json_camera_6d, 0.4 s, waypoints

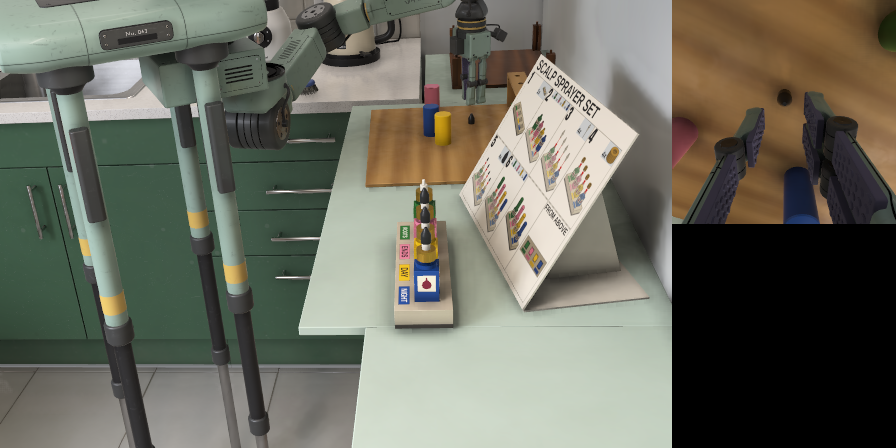R 309 -298 1927, 7 89 45, 35 40 -85, 30. Base. Camera 1585, -7 -89 -44
{"arm": {"position": [0.309, -0.298, 1.927], "rotation": [0.936, -0.209, 0.282, 0.345, 0.398, -0.850], "gripper": 0.030}, "base": [0.000, 0.000, 0.000]}

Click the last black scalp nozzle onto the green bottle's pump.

{"arm": {"position": [0.312, -0.251, 1.950], "rotation": [0.936, -0.210, 0.281, 0.344, 0.397, -0.851], "gripper": 0.030}, "base": [0.000, 0.000, 0.000]}
